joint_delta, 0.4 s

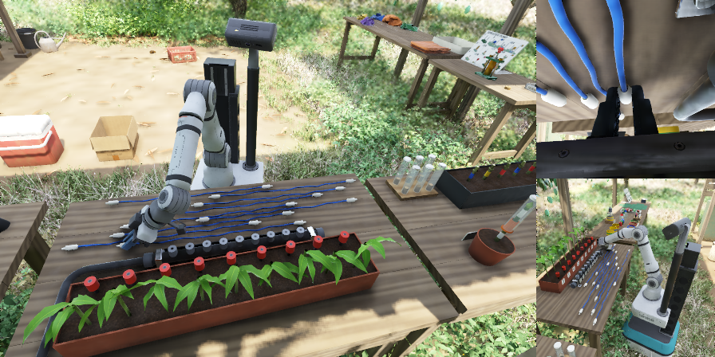R joints 3 20 101 -54 57 -76, 607 -180 20, 16 -69 -70, 97 23 0, 12. Torso joints 186. Base. Camera 1111 207 726, -77 3 -64, -2 100 6

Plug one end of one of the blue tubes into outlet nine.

R503476462569529470488 B500500500
